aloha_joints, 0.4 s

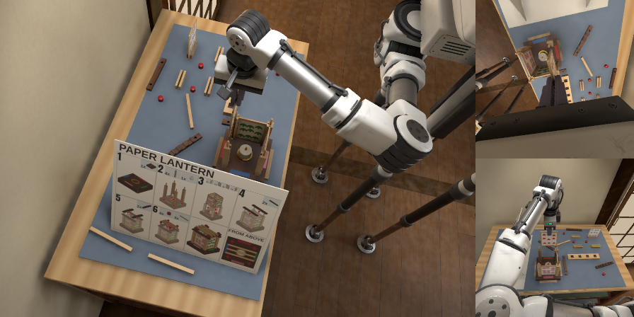R joints -89 104 73 109 -109 -100 66, 617 231 1107, 1 -1 -100, 100 -1 1, 4. Torso joints 674. Base. Camera 575 753 1852, 1 -44 -90, -97 -21 10
[-1.548, 1.815, 1.277, 1.900, -1.907, -1.750, 1.159, 0.03, 0.674, 0.000, 0.000, 0.000]

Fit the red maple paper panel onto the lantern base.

[-1.555, 1.781, 1.314, 1.923, -1.869, -1.733, 1.168, 0.00, 0.674, 0.000, 0.000, 0.000]
